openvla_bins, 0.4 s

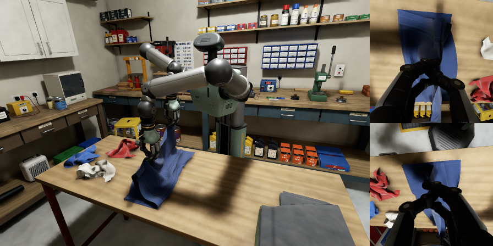R -77 -1 1125, -1 91 41, 91 18 -37, 0, tips 0 5 138, 23 -8 140, 0 15 149, -23 -7 141. L -161 156 887, -2 92 40, -92 -17 36, 0, tips 0 -3 139, 23 6 141, 0 -16 148, -23 5 140. Base. Camera 1463, -5 -93 -37

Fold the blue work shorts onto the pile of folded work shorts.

156 116 107 124 132 119 0 128 128 128 128 128 128 128 128 128 128 128 128 148 120 114 124 134 120 0 128 128 128 128 128 128 128 128 128 128 128 128 128 128 128
